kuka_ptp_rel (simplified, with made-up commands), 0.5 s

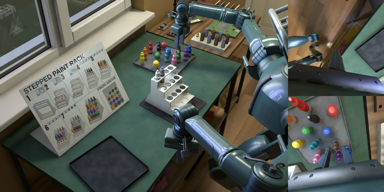R joints 117 92 -111 81 88 -96 29, 349 -617 849, 1 0 -100, -65 -76 -1, 36. L joints 113 42 -107 108 -74 84 -43, 429 163 883, 0 0 -100, 96 -27 0, 0. Torso joints 252. Base. Camera 564 838 1766, -1 -75 -66, -100 2 0

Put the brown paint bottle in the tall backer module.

R: PTP_REL {A1 -2.34, A2 0.03, A3 -1.49, A4 -0.02, A5 0.64, A6 3.74, A7 -0.01}
R: GRIP(0.0)
